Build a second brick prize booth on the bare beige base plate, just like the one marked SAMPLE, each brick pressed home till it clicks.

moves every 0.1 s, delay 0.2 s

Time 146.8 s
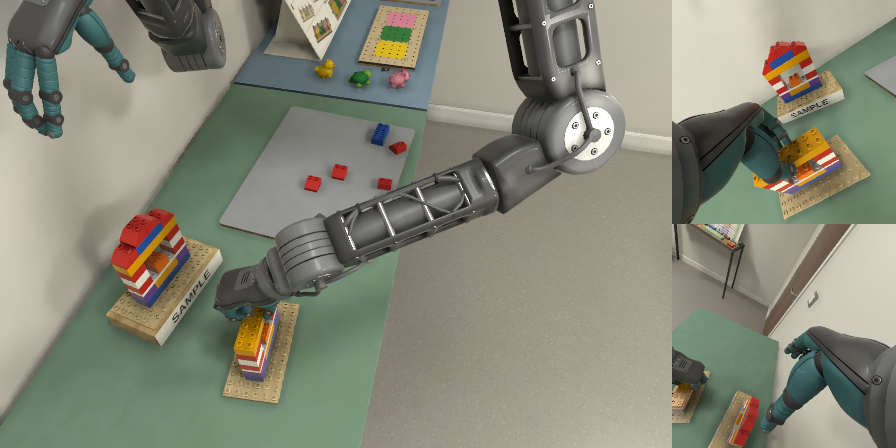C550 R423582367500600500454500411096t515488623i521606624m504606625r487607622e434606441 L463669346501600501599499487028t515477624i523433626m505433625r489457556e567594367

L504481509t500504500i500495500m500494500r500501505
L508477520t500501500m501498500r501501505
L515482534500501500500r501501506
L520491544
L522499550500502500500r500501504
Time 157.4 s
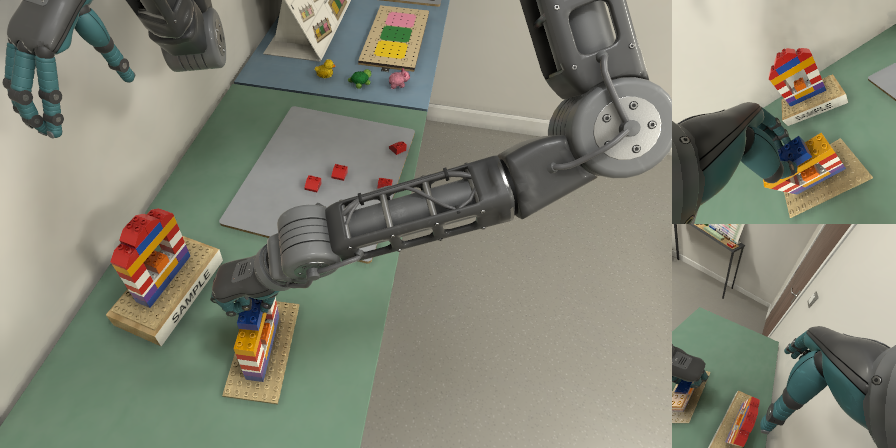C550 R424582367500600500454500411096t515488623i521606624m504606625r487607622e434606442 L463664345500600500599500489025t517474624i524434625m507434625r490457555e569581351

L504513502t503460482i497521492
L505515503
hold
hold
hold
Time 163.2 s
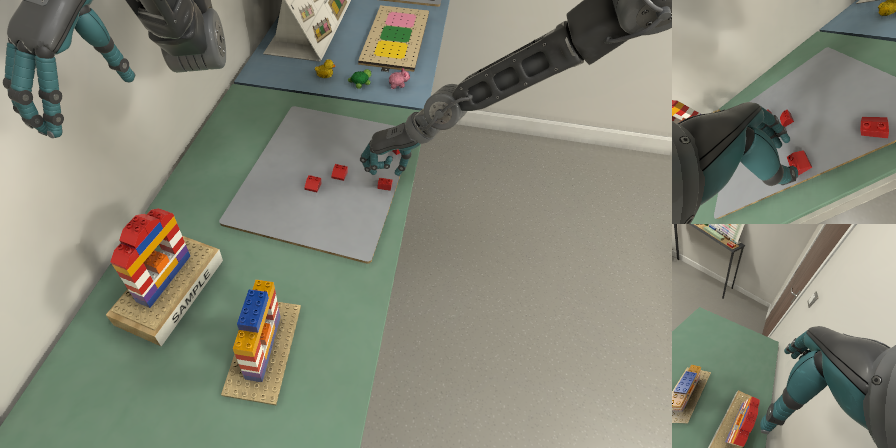C550 R423582367500600500454500411096t515488623i521606624m504606625r487607622e434606441 L524685447500600500598500479039t515480624i524427625m506427625r490460566e604572416

L500516499
L500518499
L500515500
L500510500t500496500i500504500m500504500
L500506500
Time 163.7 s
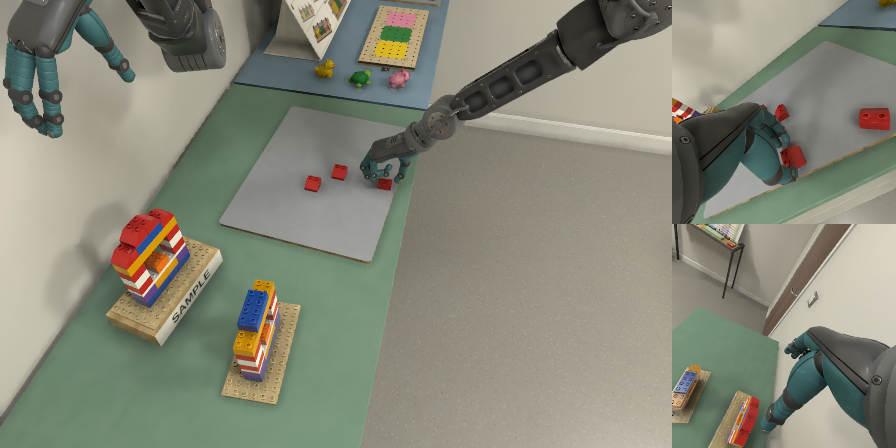C550 R423582367500600500454500411096t515488623i521606624m504606625r487607622e434606441 L524692447500600500598500479039t515480624i524427625m506427625r490460566e601575419

Lm500504500
Lt499496500i500504500m500504500
Lm500504500
Lt500501500i500504500m500505500
Lt501493499i500502500m500503499
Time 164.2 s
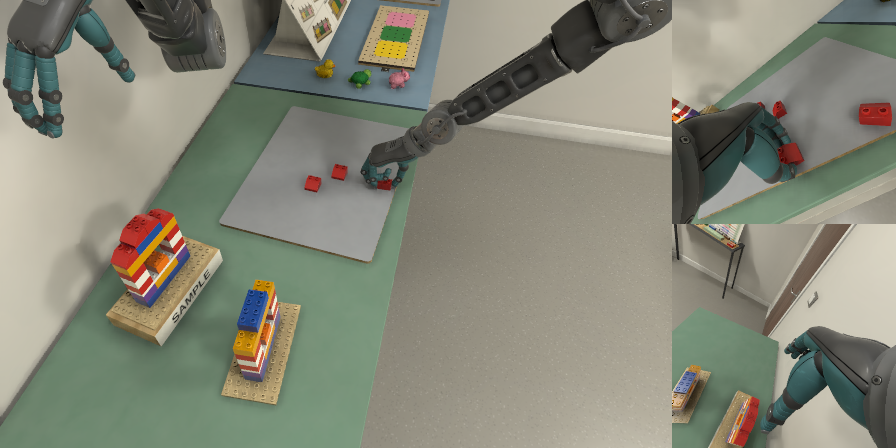C550 R423582367500600500454500411096t515488623i521606624m504606625r487607622e434606441 L524694447500600500598500479029t515476624i524432625m506432625r490460566e600576420

Lt502476493i499509497m500509496r500499498
L501495500t504461485i498515495m499515493r500500497
L500488499t504460482i498519493m499518491
L497479496t504461482i497520493m499520491r500500497
L492473489t504461483i497521493r500500497
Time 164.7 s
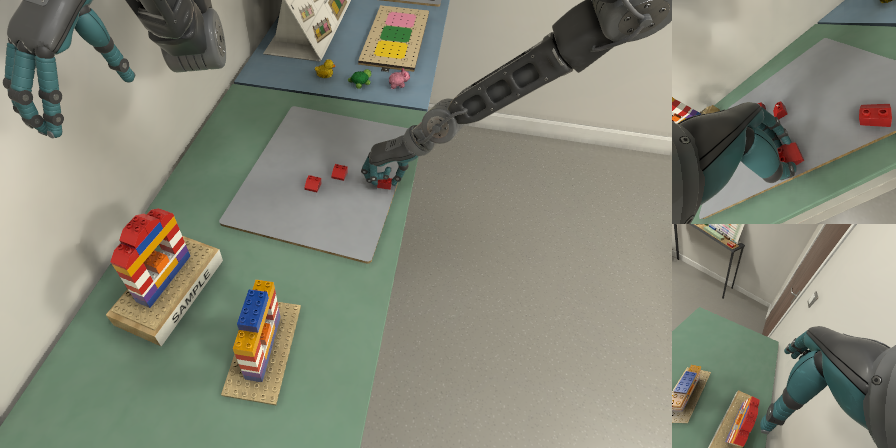C550 R423582367500600500454500411096t515488623i521606624m504606625r487607622e434606441 L524692447500600500598500479025t515473624i524433625m506433625r490460563e601575418

L483472477500499500500
L476476465r500500497
L471480459500499500500
L470483457
L470484457500499500500t504461482r500499498
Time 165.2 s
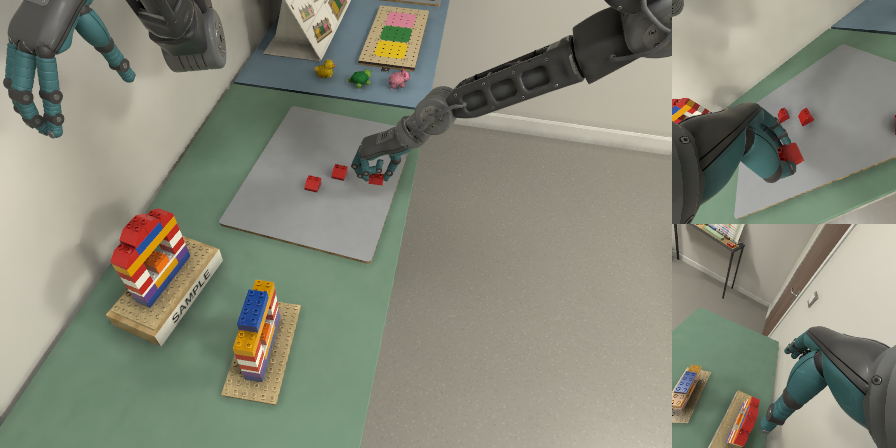C550 R423582367500600500454500411096t515488623i521606624m504606625r487607622e434606441 L515679433501600500598499480025t515473624i523433625m506433625r490460559e604575400

L469485456500499501500
L469485456500498501500
L469485456r500499499
L470484457500499500500
L469484456500499500500
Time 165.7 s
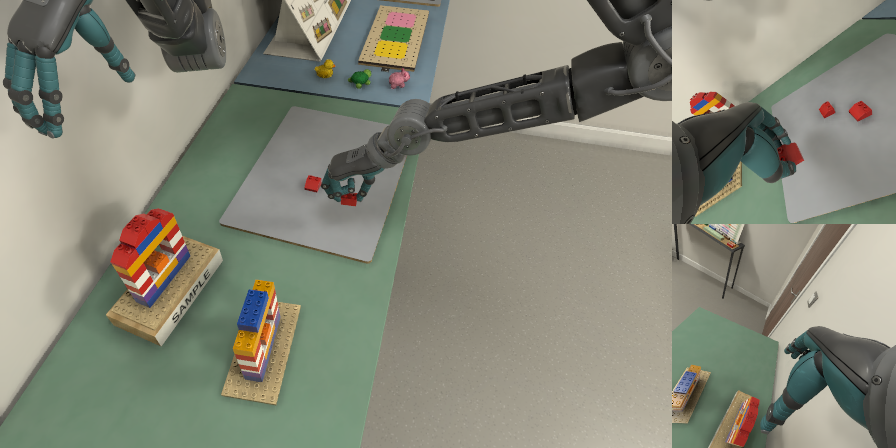C550 R423582367500600500454500411096t515488623i521606624m504606625r487607622e434606441 L500671410500600500598500483025t515473624i523433625m506433625r490459557e598578382

L470484457r500499499
L469484457500498500500
L469484457
L469485457
L470485456500499501500
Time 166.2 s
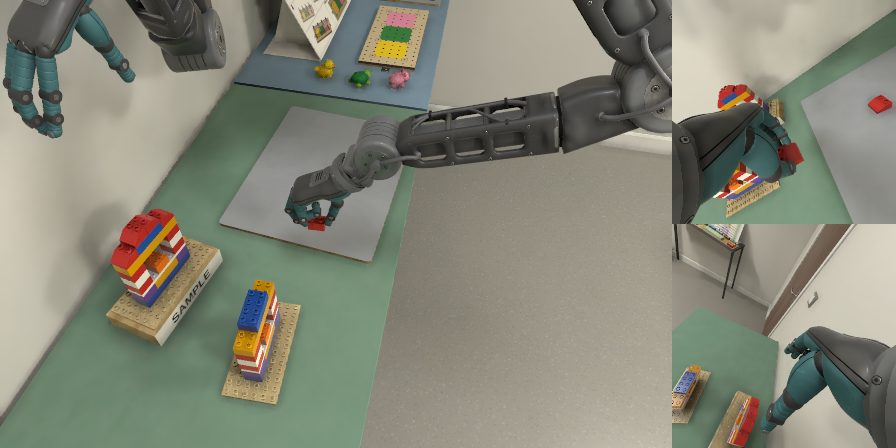C550 R423582367500600500454500411096t515488623i521606624m504606625r487607622e434606441 L484663387501600500599499485025t515473624i523433625m506433625r490457556e589579367

L470485456500498501500
L471486457
L472488459500499500500
L476496466e478500482
L482504475
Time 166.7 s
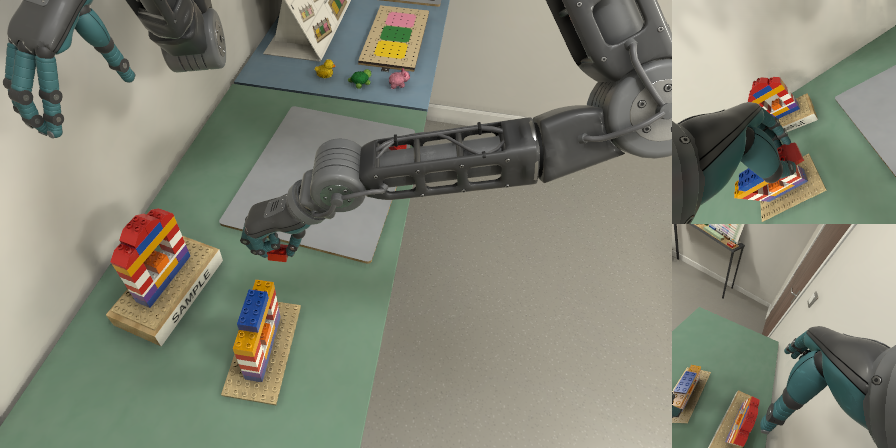C550 R423582367500600500454500411096t515488623i521606624m504606625r487607622e434606441 L471656366500600500599500486025t515473624i523433625m506433625r490457556e581579358

L491509487
L497510496
hold
hold
L500500500
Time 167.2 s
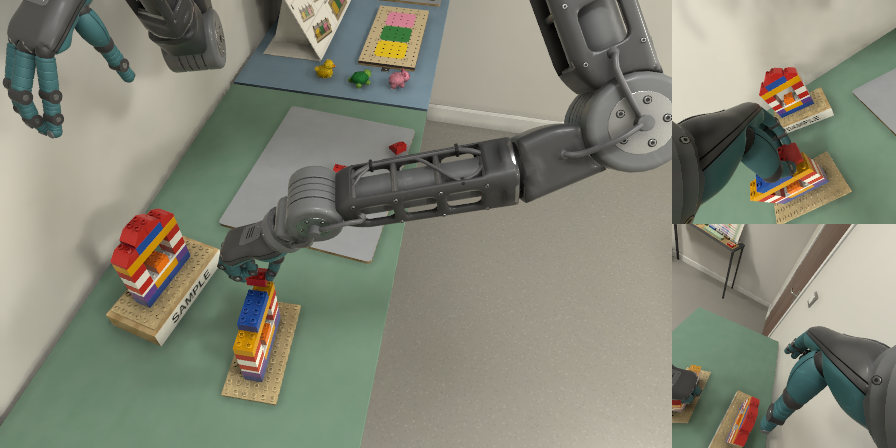C550 R423582367500600500454500411096t515488623i521606624m504606625r487607622e434606441 L465659357500600500599500487025t515473624i523433625m506433625r490457556e573580352

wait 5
L501503499
L502506497500502499500
L502509497501503499500
L501509497501503500500
L500508499501502500500
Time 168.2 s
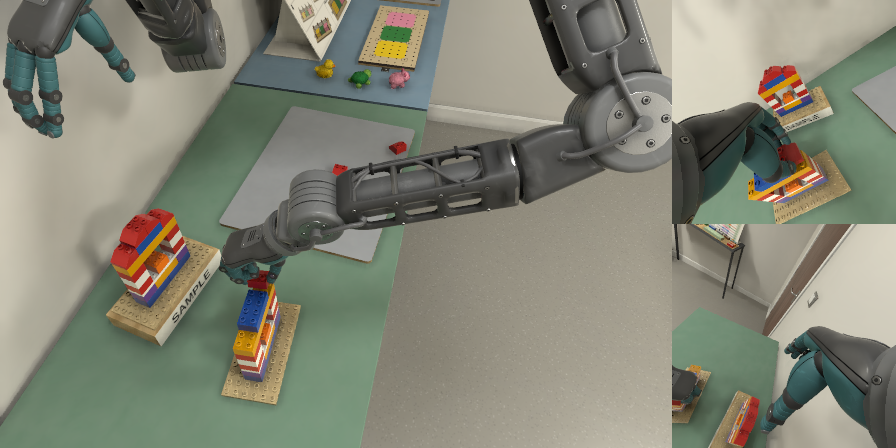C550 R423582367500600500454500411096t515488623i521606624m504606625r487607622e434606441 L465661356501600500599499485025t515473624i523433625m506433625r490457556e572580352

L500505500
L499503500
L501504501
L501505501
L502505501
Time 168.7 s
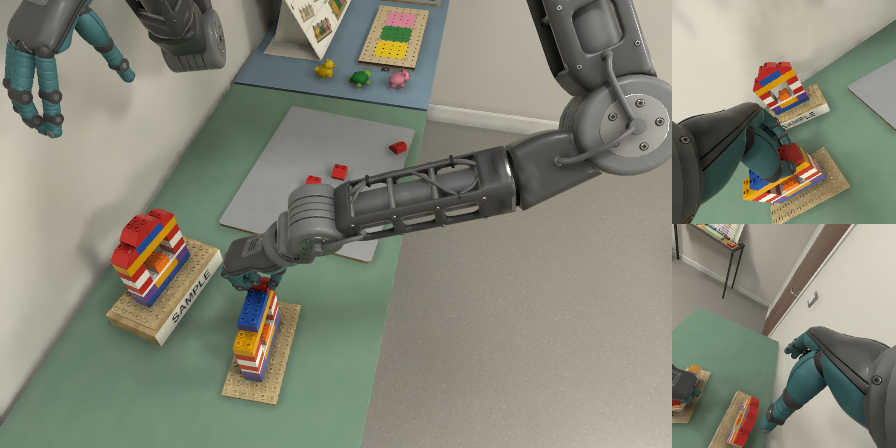C550 R423582367500600500454500411096t515488623i521606624m504606625r487607622e434606441 L465664356501600501599500483025t515473624i523433625m506433625r490457556e571581351

L503507502
L503509502
L503510503
L504509503
hold
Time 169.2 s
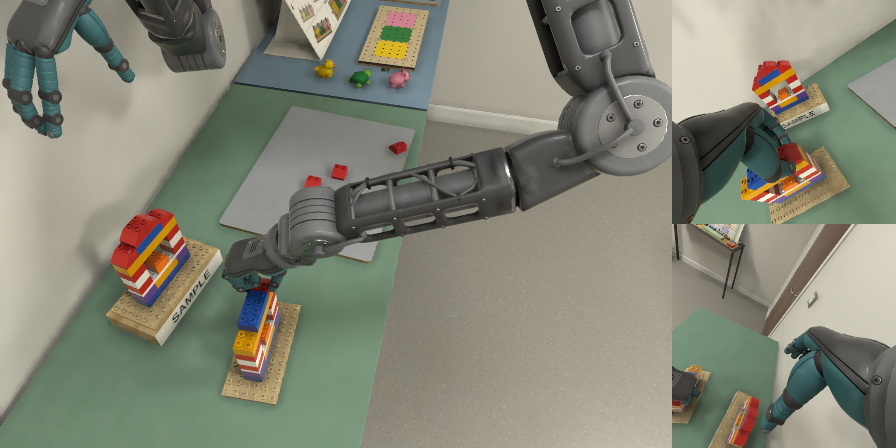C550 R423582366500600500454500411096t515488623i521606624m504606625r487607622e434606441 L465665356500600501599500483025t515473624i523433625m506433625r490457556e571581352

L504509503
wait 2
L502505501t502479493i499510497m500510496
L501501500t500499500i500501500m500501500
L501500500t500502500i500498500m500498500
L501499500t500504500i500496500m500496500
L501495500t500507500i500493500m500493500r500501502
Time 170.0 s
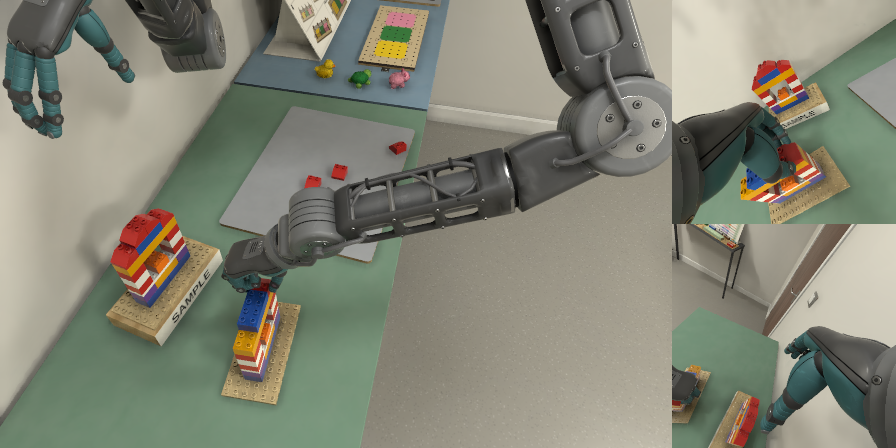C550 R423582367500600500454500411096t515488623i521606624m504606625r487607622e434606441 L465665356500600501599500483028t515475624i523432625m506432625r490457556e571581352

L501488502i500493500m500493500r500501505
L504481511t500503500i500497500m500497500r500501506
L508479523500501500500i500501500r500501505
L514487538500502500500m500502500r500501505
L517498549500502500500r500501504
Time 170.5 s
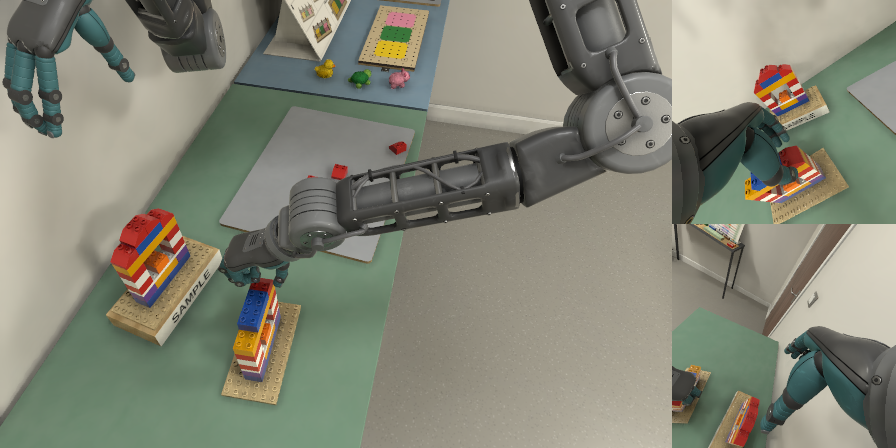C550 R423582367500600500454500411096t515488623i521606624m504606625r487607622e434606441 L467659359501600501599500483041t515481624i523425625m506425625r490458561e575579352

L519507554500503500500r500501503
L519511554500503500500
L520513553500503500500
L519514553500503500500
L519515553500504500500
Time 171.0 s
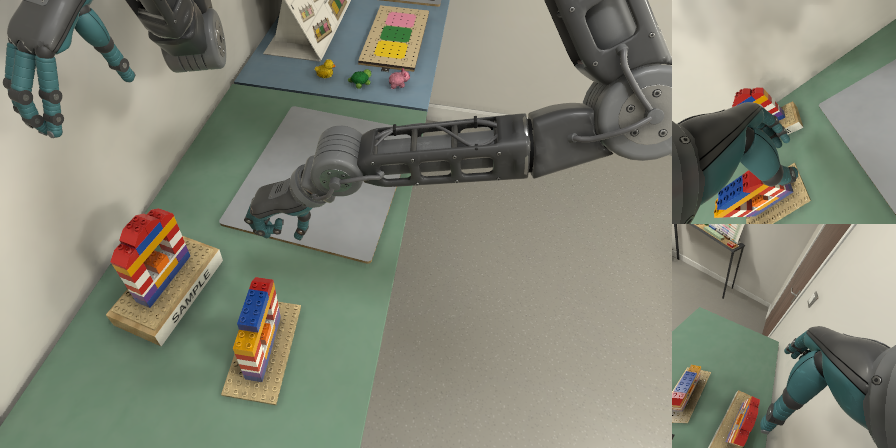C550 R423582367500600500454500411096t515488623i521606624m504606625r487607622e434606441 L475660385501600501598500478039t515481624i523426625m506426625r490460566e583583364

L519515553500504500500
L520515553500503500500
L519515553500503500500
L519515553500503500500
L519515552500504500500
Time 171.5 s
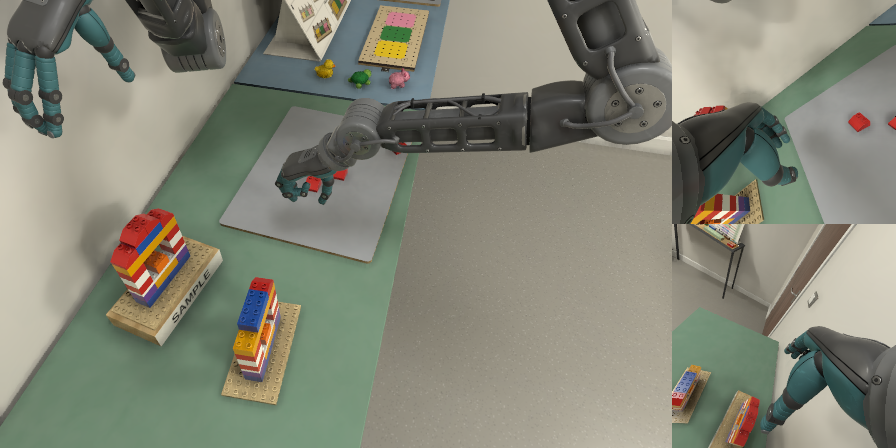C550 R423582367500600500454500411096t515488623i521606624m504606625r487607622e434606441 L484667410500600501596500473039t515481624i523426625m506426625r490460566e587586376

L520515553500503500500e505504531
L519515552499503500500
L518515551500503500500
L518516549500503500500
L515518539
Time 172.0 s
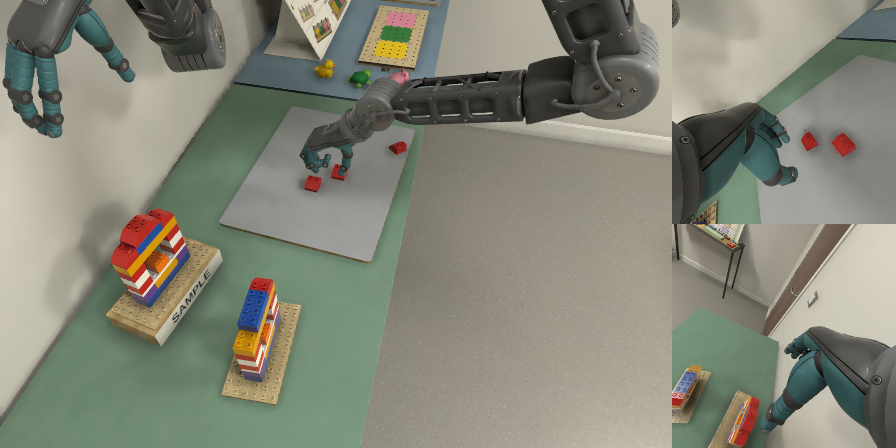C550 R423582367500600500454500411096t515488623i521606624m504606625r487607622e434606441 L494675441500600500594500467039t515481624i523426625m506426625r490460566e590589397

L511520529
L505518514
L502513504
L500507499
hold
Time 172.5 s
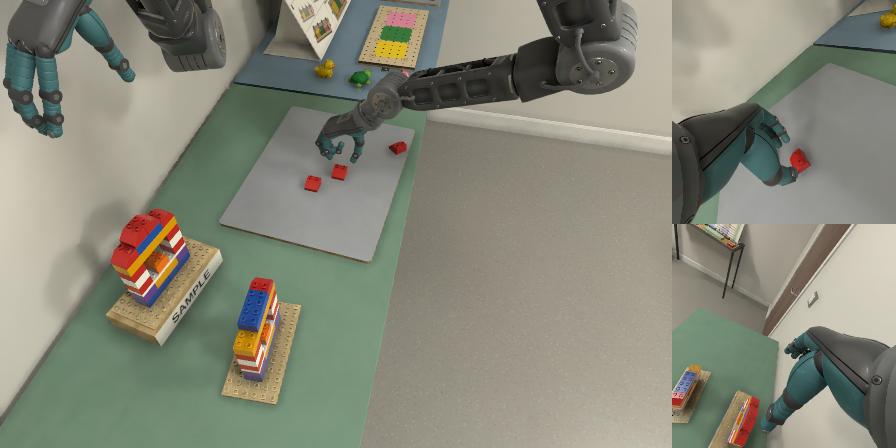C550 R423582367500600500454500411096t515488623i521606624m504606625r487607622e434606441 L499684456500600500594500465039t515481624i523426625m506426625r490460566e588590408

hold
hold
L499505501500498500500
L497510502500496500500
L497515503500496500500
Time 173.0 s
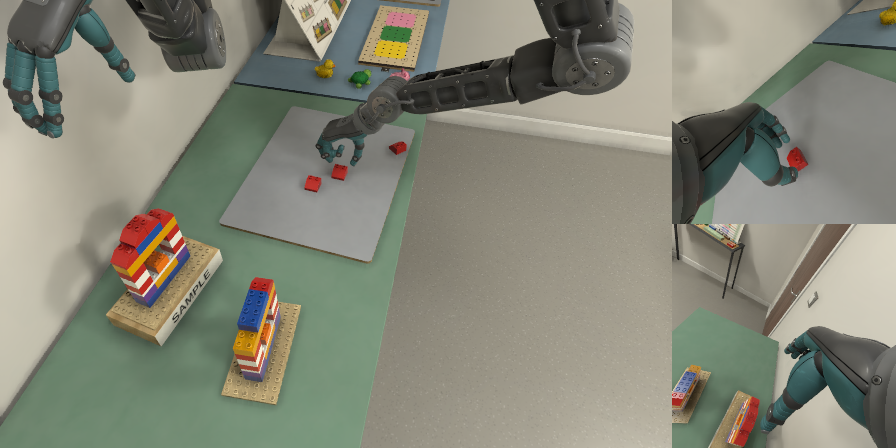C550 R423582367500600500454500411096t515488623i521606624m504606625r487607622e434606441 L499686456500600500594500466039t515481624i523426625m506426625r490460566e588590409

L498518502500497500500
L499516501500498500500
L499510501t500496500i501505500m500504500
L500505500
Lt500496500i500505500m500504500
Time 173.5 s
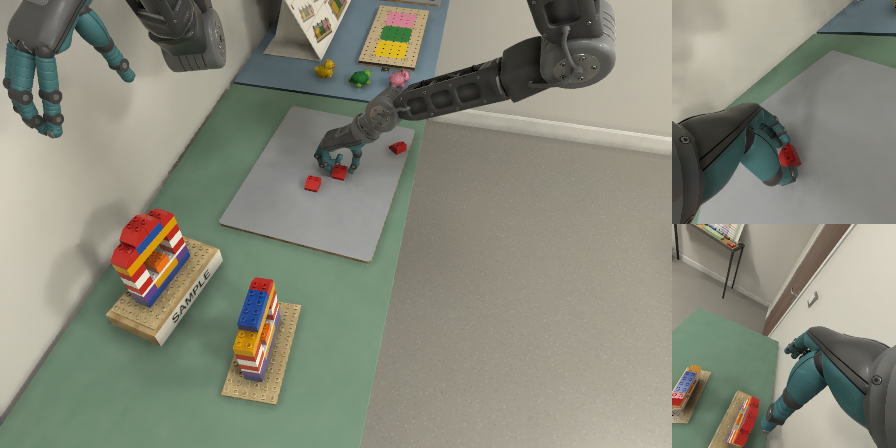C550 R423582367500600500454500411096t515488623i521606624m504606625r487607622e434606441 L497693457500600500596500470038t515480624i523427625m506427625r490460566e585592414

Lt500497500i500505500m500504500
Lt500497500i500505500m500504500
Lt500501500i500501500m500504500
L500501500t500499500i500501500m500499500
Lt501484497i499508498m500506498r500500499
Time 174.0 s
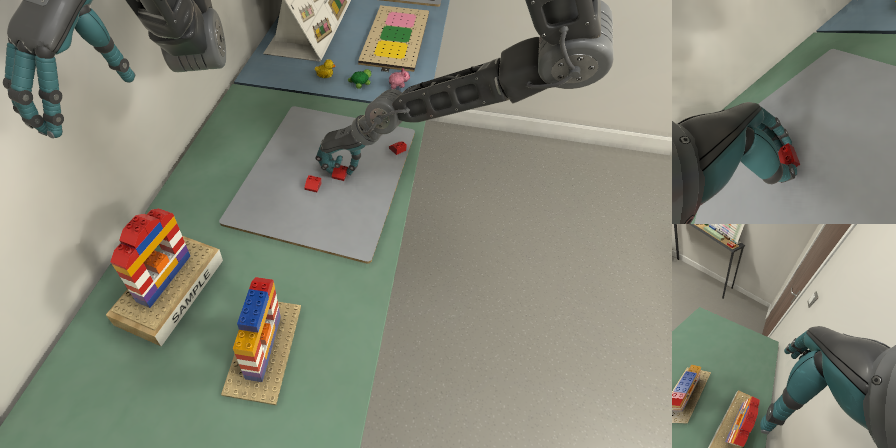C550 R423582367500600500454500411096t515488623i521606624m504606625r487607622e434606441 L497694457500600500596500470029t515477624i524433626m506433625r490460566e585592414

L500499500t503468490i498516495m499513495r500500497
L500494500t505459482i497521492m499519491
L500488500t505461483r500500497
L498479495t505460483i496523492m499520491r500500497
L496472487t505461483
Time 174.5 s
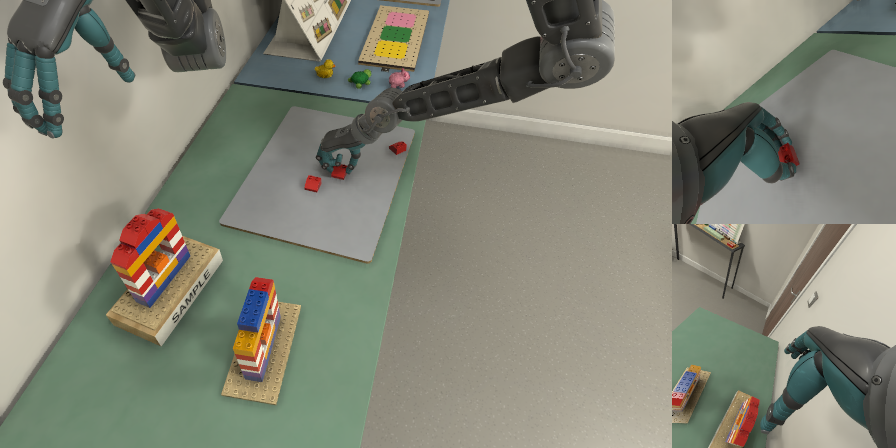C550 R423582367500600500454500411096t515488623i521606624m504606625r487607622e434606441 L497691457500600500596500470025t515474624i524434625m506433625r490460563e586592414

L491471472500499500500r500500497
L487475459
L484479451500499500500t505460482r500499497e499499458
L483481449500498500500e497499458
L483482450
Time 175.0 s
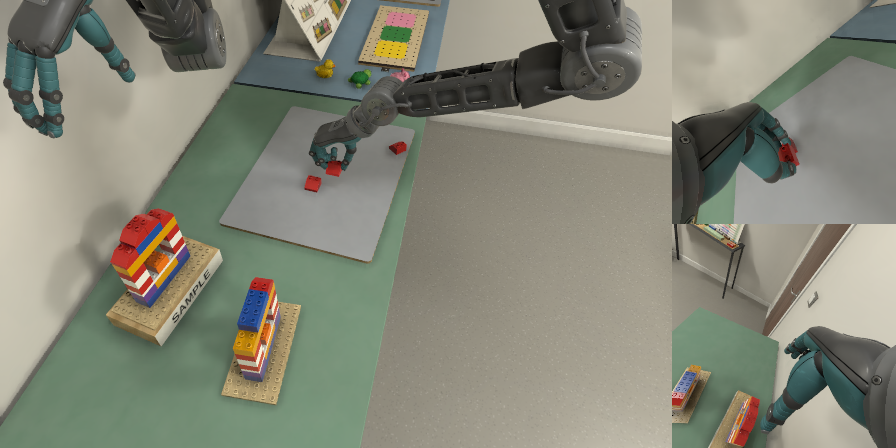C550 R423582367500600500454500411096t515488623i521606624m504606625r487607622e434606441 L494679444500600500596500471025t515474624i523434626m505434625r490460559e589590404

L483483450500498500500i498523491r500499499
L483483449500498500500
L484483449500498500500
L484483449500498500500t504460482r500499499
L483483450
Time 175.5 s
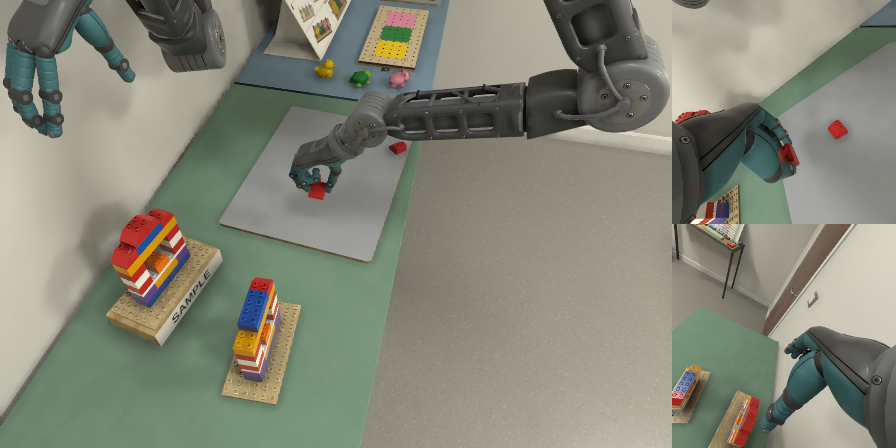C550 R423582367500600500454500411096t515488623i521606624m504606625r487607622e434606441 L485669414500600500597500475025t515474624i524435626m506434625r490458557e587587380

L483483449500498500500
L484483449500498500500
L484483449500498500500
L483482450500498500500
L483483449500498500500
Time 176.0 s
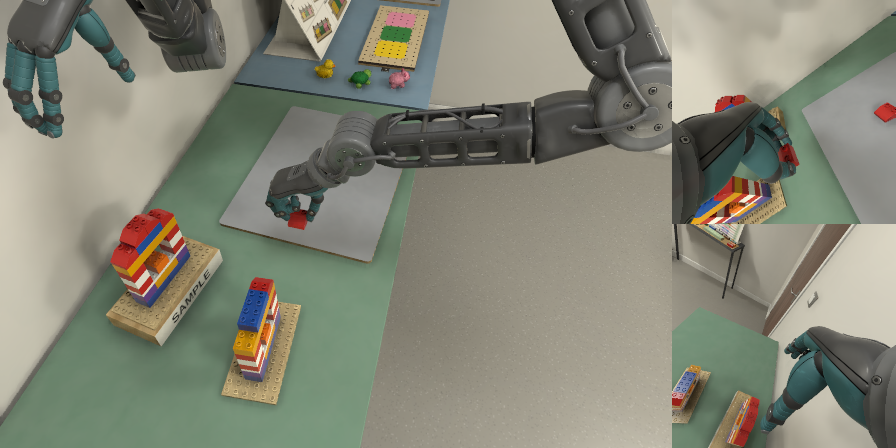C550 R424582367500600500454500411096t515488623i521606624m504606625r487607622e434606441 L477660387500600500598500478025t514474624i524435626m506434625r490457556e584582364

L484484449500498500500
L484485449500498500500
L484486449500498500500
L483488448
L483492448499498501500
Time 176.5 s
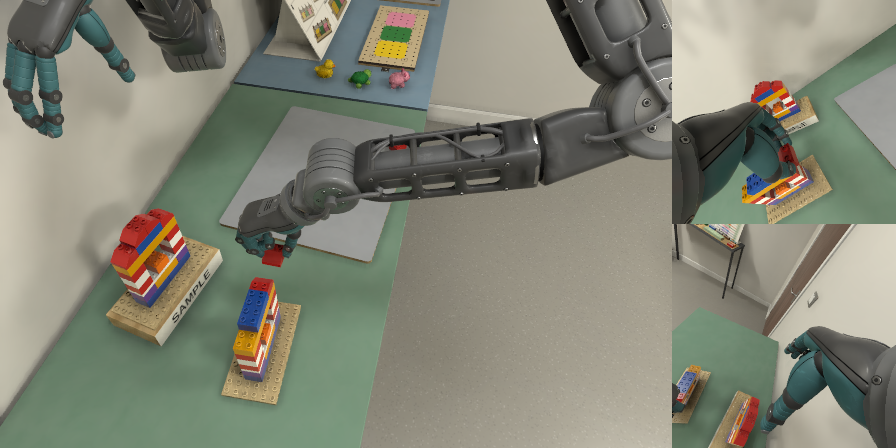C550 R423582367500600500454500411096t515488623i521606624m504606625r487607622e434606441 L470653363501600500598499481025t514474624i524435626m506434625r490457556e579577354

L483499449
L485507453500499500500e479498486
L488515465e480501491
L493522479
L498521492
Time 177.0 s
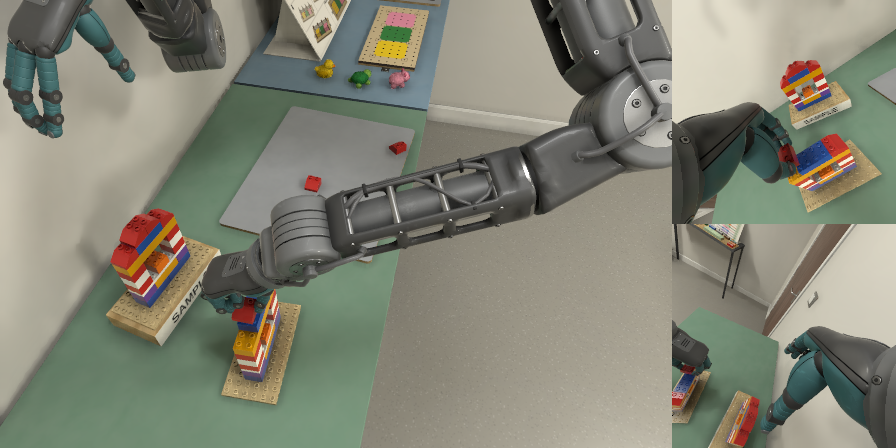C550 R423582367500600500454500411096t515488623i521606624m504606625r487607622e434606441 L463652337500600500599500483025t514474624i524435626m506434625r490457556e570574345

L500515498
L500507499
hold
hold
hold
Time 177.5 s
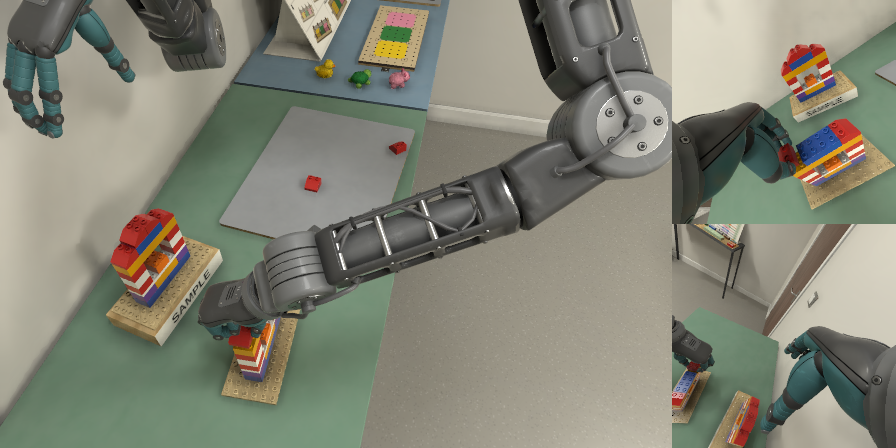C550 R423582367500600500454500411096t515488623i521606624m504606625r487607622e434606442 L461660333500600500599500483025t514474624i524435626m506434625r490457556e565577345

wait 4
L501504502501498500500
L501508504501497499500
L500509504501498499500
L500508502501499500500
L500506500501499500500t506460482m500519492
L501504501
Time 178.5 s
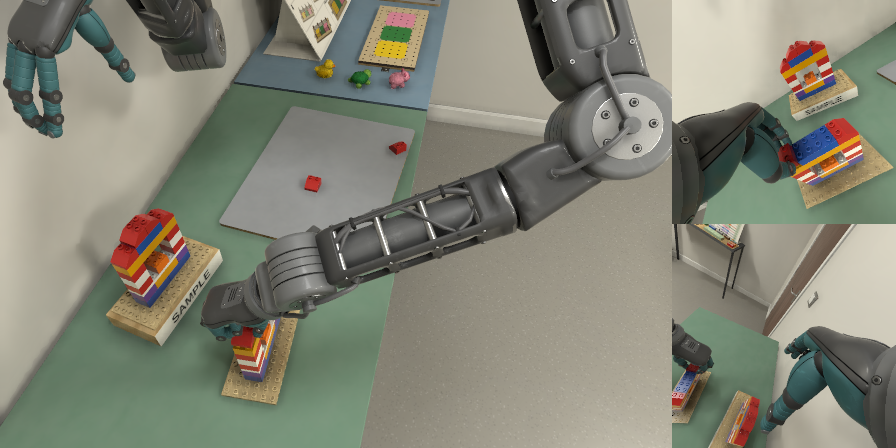C550 R423582367500600500454500411096t515488623i521606624m504606625r487607622e434606442 L462663334501600501599499486025t514474624i524435626m506434625r490457556e565578346

L501504501
L501505501
L502507501
L503508501
L503509501
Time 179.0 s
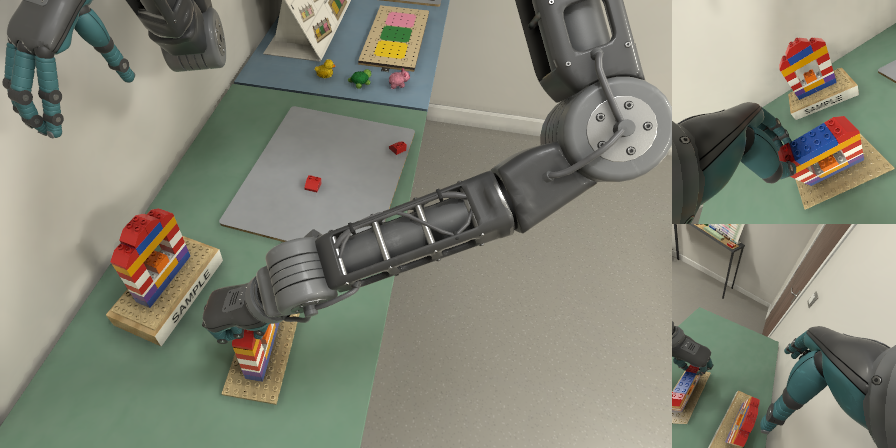C550 R423582367500600500454500411096t515488623i521606624m504606625r487607622e434606442 L462664334501600502599500487025t515474624i524435626m508434625r490457556e564579346

L503509501
hold
L504509502
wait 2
L502505501t502478494i498511497m499510497
L501501501t500501500i500501500m500501500
L500500500t500502500i500498500m500498500
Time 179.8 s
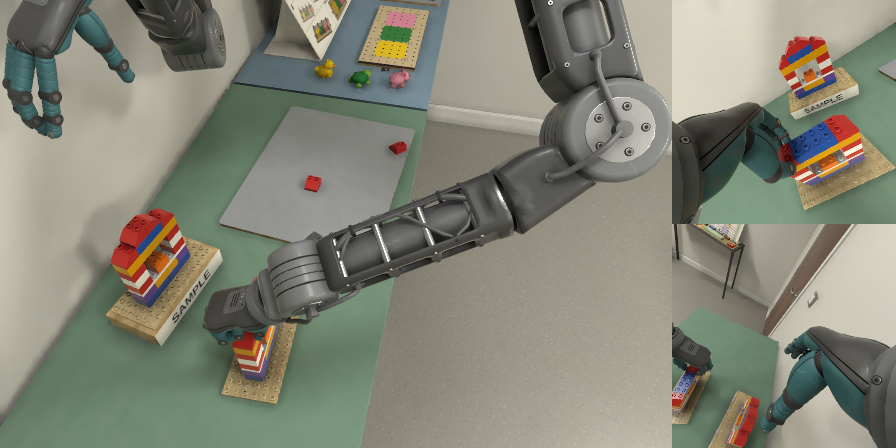C550 R423582366500600500454500411096t515488623i521606624m504606625r487607622e434606442 L462665334500600502599500487025t515474624i524435626m508434625r490457556e564579346

L500500500t500504500i500496500m500496500
L500495500t500506500i500491500m500492500r500501502
L501488502i499492500m499492500r500501505
L508479508t500502500i499496500m499496500r500503506
L516476518500499500500m499500500r500502506
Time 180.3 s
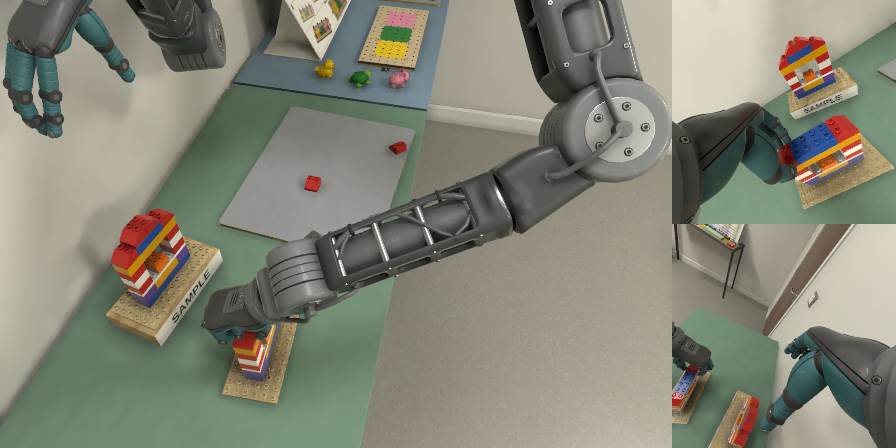C550 R423582367500600500454500411096t515488623i521606624m504606625r487607622e434606442 L462664335501600502599499487038t515480624i525428626m508428625r490458557e565578346

L527483529500497500500t500498500r500501505
L534493538500496500500r500500504
L539502543500494500500
L539506543500493500500
L538508542500492500500
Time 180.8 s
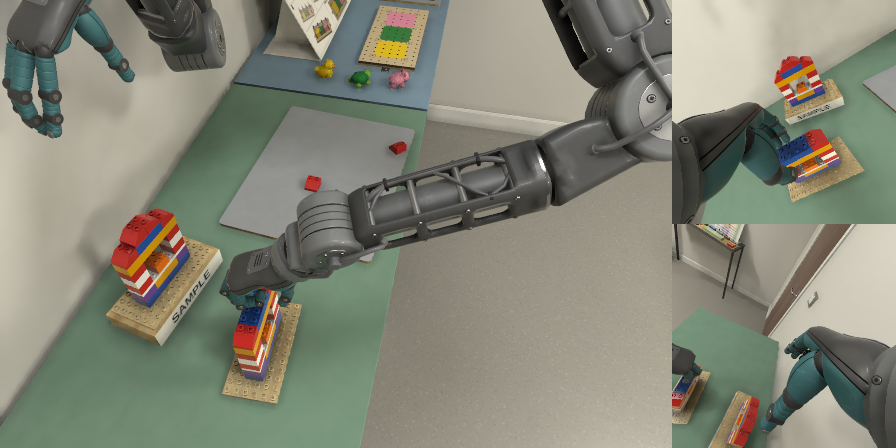C550 R423582367500600500454500411096t515488623i521606624m504606625r487607622e434606442 L474656348501600501600499492039t515480624i524426626m506426625r490460565e582573352

L537509542500492500500
L537510542500492500500
L536510543500492500500
L535510544500492500500
L534510545500492500500
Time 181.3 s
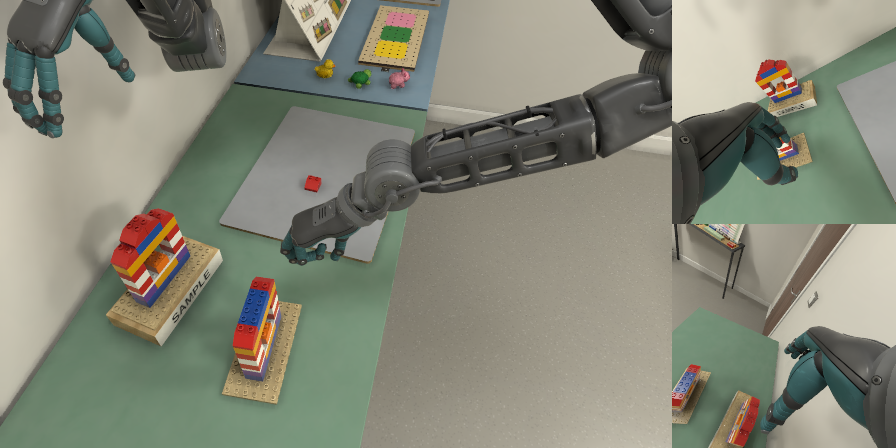C550 R423582367500600500454500411096t515488623i521606624m504606625r487607622e434606442 L493660371501600502600499506039t515480624i524426626m506426625r490460566e598569368

L533510546500492500500
L531510548499492500500e518494540
L529510549499492500500
L527510550499492500500
L525510551500492500500
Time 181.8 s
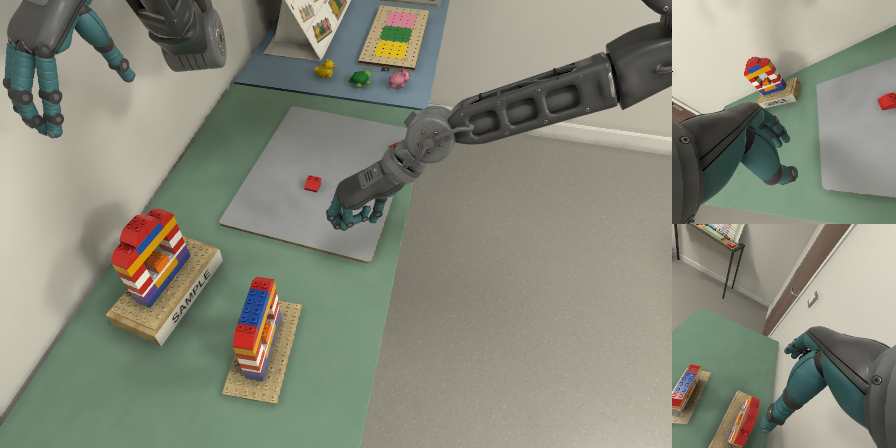C550 R423582367500600500454500411096t515488623i521606624m504606625r487607622e434606442 L509665396500600501598500521039t515480624i524426626m506426625r490460566e608566388

L524511552500492499500e507494550
L522511552500491499500e502497536
L520510552499491500500e498501524
L517509554499492500500e495506516
L515509555500492500500e493511515
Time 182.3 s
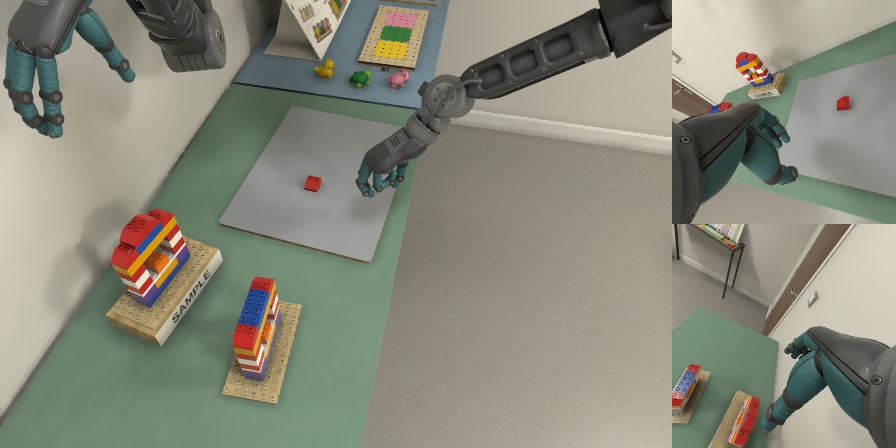C550 R423582367500600500454500411096t515488623i521606624m504606625r487607622e434606441 L520669420501600502594499535039t515480624i524426626m506426625r490460566e610563408

L514509554500492500500e490514516
L514509554500492500500e489513523
L514510554500492500500
L514510555500493500500
L514510554500495500500
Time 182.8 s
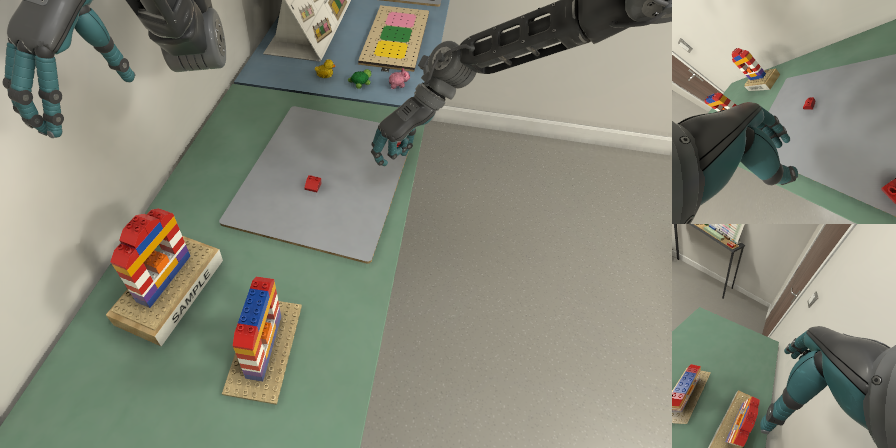C550 R423582367500600500454500411096t515488623i521606624m504606625r487607622e434606441 L527674449500600500588500548039t515480624i524426626m506426625r490460566e606568418

L513512550500496499500
L510515540500497499500
L507517529
L504516515
L502513505
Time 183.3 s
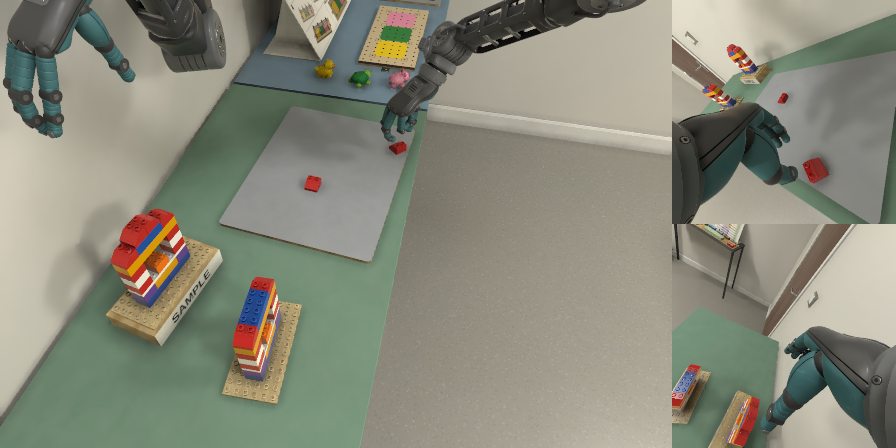C550 R423582367500600500454500411096t515488623i521606624m504606625r487607622e434606441 L533680475500600500583500556039t515480624i524426626m506426625r490460566e597573434

L501508500
hold
hold
hold
L500504500
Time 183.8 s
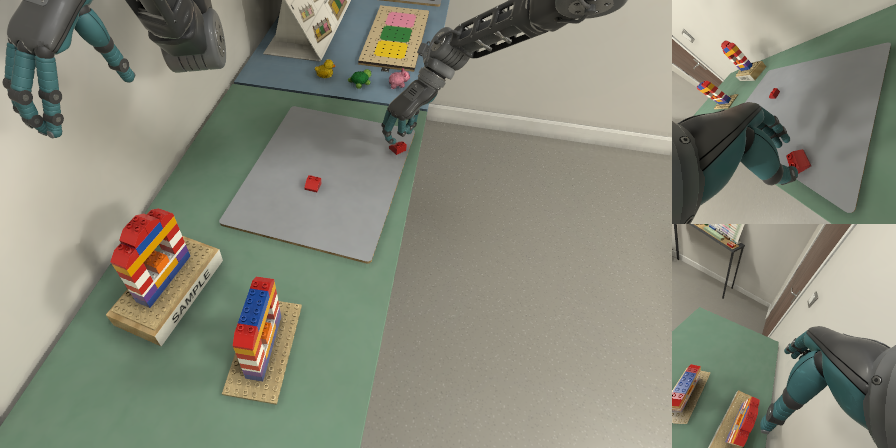C550 R423582367500600500454500411096t515488623i521606624m504606625r487607622e434606441 L534685479500600500582500557039t515480624i524426626m506426625r490460566e592577436

L500510500
L499516500
L500518499
L500515499
L500510500t500495500i500506500m500505500
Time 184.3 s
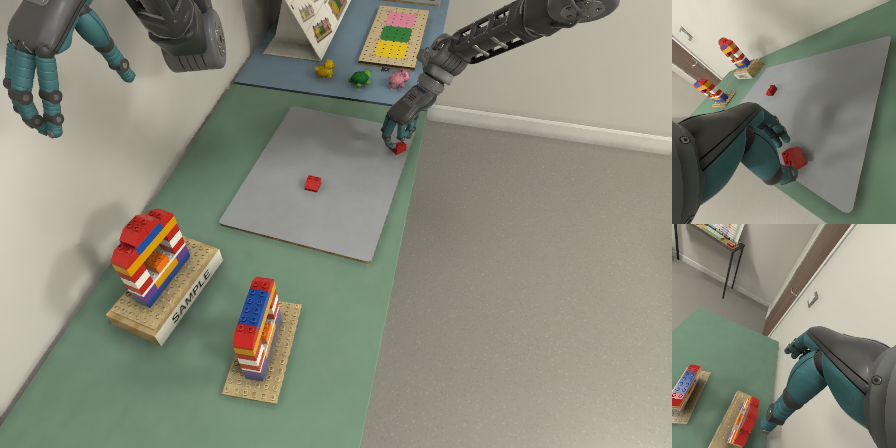C550 R423582367500600500454500411096t515488623i521606624m504606625r487607622e434606441 L534691479500600500582500557039t515480624i524426626m506426625r490460566e589580437

L500505501
L500502501t500495500i500507500m500505500
Lt500496500i500507499m500505500
Lt500501500i500502499m500505500
Lt501492498i500505499m500503499
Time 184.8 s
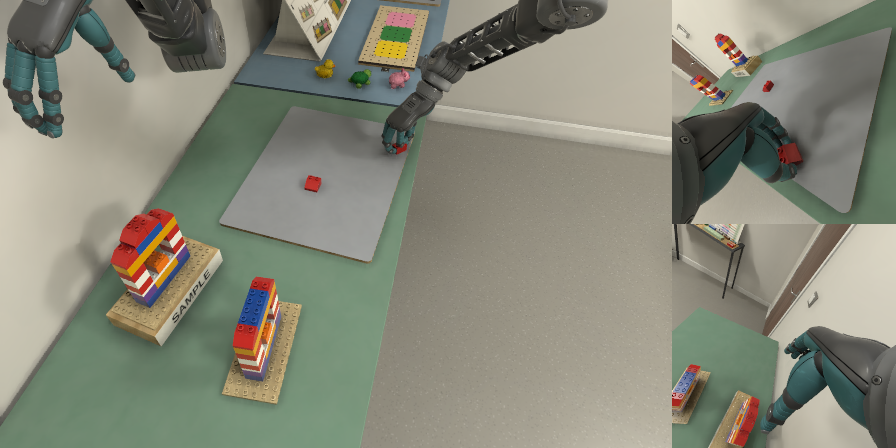C550 R423582367500600500454500411096t515488623i521606624m504606625r487607622e434606441 L534694479500600500582500557030t515476625i524432626m506431625r490460566e587581437

Lt502475492i498511497m499509496r500499498
L500499500t504461484i497519494m499515493r500500497
L500494500t505459482i497521492m499518492
L500487499i498522492m499519492r500500497
L497479494i498523492r500500497
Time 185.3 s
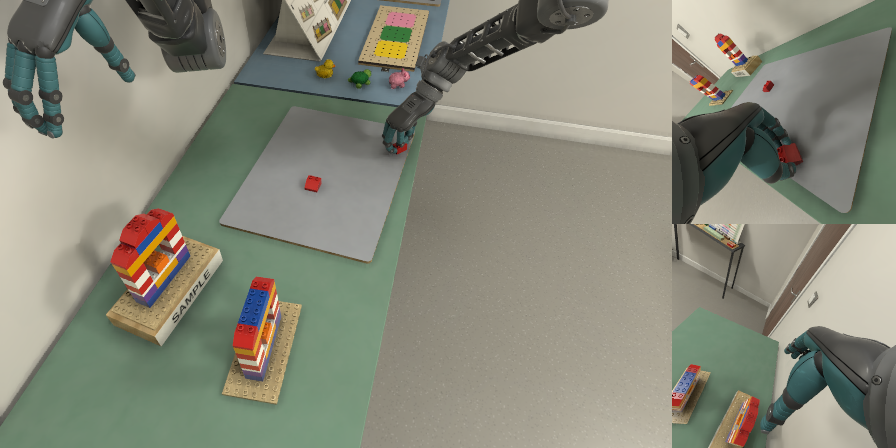C550 R423582367500600500454500411096t515488623i521606624m504606625r487607622e434606441 L534693479500600500583500556025t515474624i523433626m506433625r490460563e588581437

L493473486
L485474473500502500500i496522492r500500497
L478479461500504501500
L473484453500506501500
L472486452500507500500r500499498
